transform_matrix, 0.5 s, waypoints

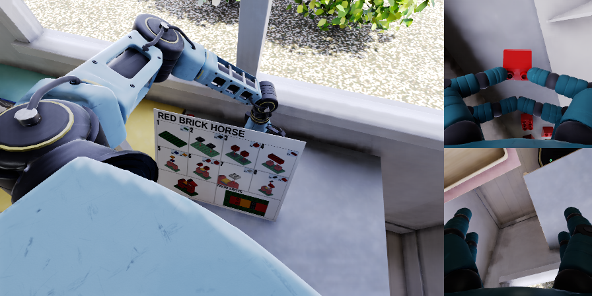R 260 -441 449, 0 0 -100, 0 100 0, 112, tips 19 -66 131, 19 66 131, -19 66 131, -19 -66 131. L 491 216 71, 1 0 -100, -100 -4 -1, 20, tips 19 17 109, 19 -19 110, -19 -6 103, -19 5 103. Base. Head 40 60. Camera 104 42 726, 38 32 -87, 64 -77 0
right matrix: -1.000 0.000 -0.002 0.260 0.000 1.000 0.002 -0.441 0.002 0.002 -1.000 0.449; gripper: 0.112; thumb: 0.019 -0.066 0.131; index: 0.019 0.066 0.131; middle: -0.019 0.066 0.131; ring: -0.019 -0.066 0.131
left matrix: 0.037 -0.999 0.006 0.491 -0.999 -0.037 0.002 0.216 -0.002 -0.006 -1.000 0.071; gripper: 0.020; thumb: 0.019 0.017 0.109; index: 0.019 -0.019 0.110; middle: -0.019 -0.006 0.103; ring: -0.019 0.005 0.103
base: 0.000 0.000 0.000
head: 0.698 1.048

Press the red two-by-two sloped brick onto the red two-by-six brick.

right matrix: -1.000 0.000 -0.003 0.260 0.000 1.000 0.001 -0.441 0.003 0.001 -1.000 0.449
left matrix: 0.037 -0.999 -0.003 0.496 -0.999 -0.037 0.000 0.229 0.000 0.003 -1.000 0.190; gripper: 0.005; thumb: 0.019 0.005 0.101; index: 0.019 -0.001 0.097; middle: -0.019 -0.001 0.100; ring: -0.019 0.002 0.100
